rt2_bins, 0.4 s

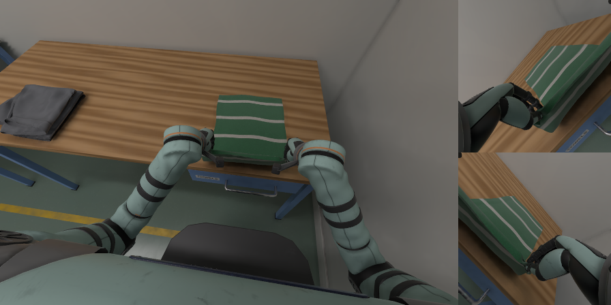R 393 -124 926, 3 1 -100, 100 4 3, 0, tips 15 38 103, 18 49 106, 4 42 102. L 393 122 927, 3 0 -100, -100 4 -3, 0, tips 13 -38 102, 20 -49 105, 3 -48 105. Base. Head 8 55. Camera 96 10 1420, 51 8 -86, 14 -99 -1

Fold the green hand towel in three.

0 128 128 110 128 129 128 255 128 128 128 128 128 128 128 128 128 127 128 110 128 128 128 255 128 128 128 128 128 128 128 128 128 128 128 128 128 128
